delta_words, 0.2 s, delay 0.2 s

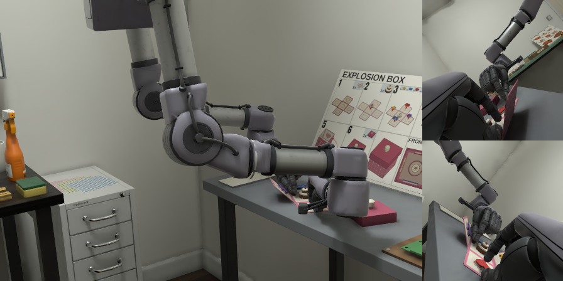R 212 454 1218, -4 77 64, -5 -64 76, 1, tips 15 35 124, 21 58 125, 5 43 74, -11 40 66, -27 38 60. L 180 460 1336, 26 76 -59, -30 64 70, 0, tips 15 -40 123, 21 -58 126, 5 -43 75, -11 -40 66, -27 -38 60. Base. Camera 478, -1 24 97, 100 5 0

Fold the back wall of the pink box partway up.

R left 1 down 2 away 13 tipaway 0 close 1t500500500i500500500m500500500r500500500l500500500 L down 3 away 1 tipaway 0 open 3t500507502i500500501m500500500r500500499l500500499 B500500500
